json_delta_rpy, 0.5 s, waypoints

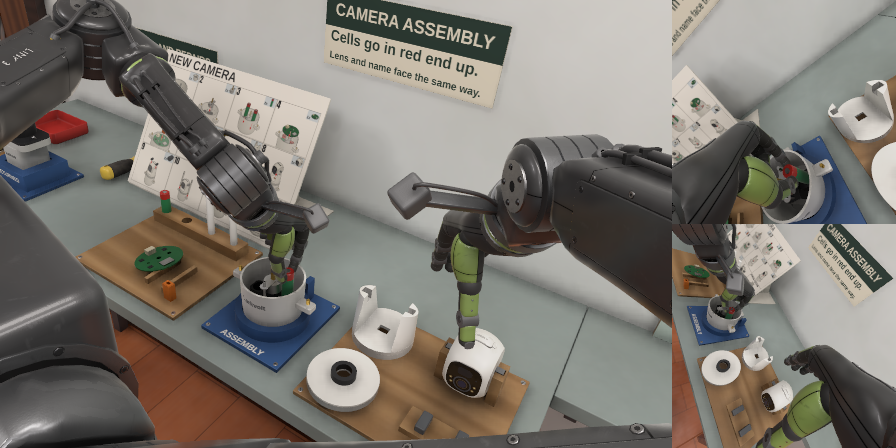R 438 -160 239, 0 -1 -100, 68 74 -1, 96, tips 15 -12 123, 21 106 124, 4 106 125, -13 107 122, -28 104 102. L 442 110 106, 0 0 -100, -95 -31 0, 6, tips 15 -32 124, 16 -59 125, 7 -45 63, -10 -43 56, -22 -42 51. Base. Camera 26 -361 608, 61 56 -55, 71 -70 7

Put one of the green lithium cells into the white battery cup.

{"right": {"position": {"x": -0.2, "y": 0.0, "z": 0.0}, "rotation": {"roll": -0.1, "pitch": 0.0, "yaw": 0.0}}, "left": {"position": {"x": -0.5, "y": 0.0, "z": -13.3}, "grip": 0.00, "thumb": {"thumb_x": 2.0, "thumb_y": -13.0, "thumb_z": -5.0}, "index": {"index_x": 1.0, "index_y": 11.0, "index_z": -4.0}, "middle": {"middle_x": 0.0, "middle_y": 0.5, "middle_z": 0.2}, "ring": {"ring_x": -0.3, "ring_y": 0.6, "ring_z": 0.2}, "little": {"little_x": 0.4, "little_y": 0.0, "little_z": -0.1}}, "base": {"forward": 0.1, "left": 0.1, "turn_left": 0.0}}
